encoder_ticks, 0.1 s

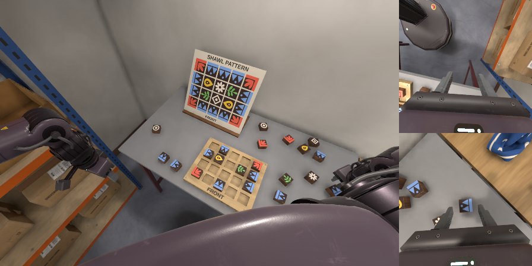R joints -11 115 -68 111 -10 -15 5, 155 -618 875, 3 -34 -94, -100 -7 0, 60. L joints 88 54 -105 107 -75 -6 106, 434 242 944, 0 0 -100, 59 80 0, 60. Torso joints 816. Base. Camera 124 -22 1517, 56 -17 -81, -28 -96 0
1921,3362,1272,3306,1934,1872,2103,60,3047,2668,858,3269,1198,1979,3252,60,816,0,0,2048

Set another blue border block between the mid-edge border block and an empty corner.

1926,3364,1263,3241,1946,2050,2088,60,3047,2667,858,3269,1198,1979,3252,60,816,0,0,2048
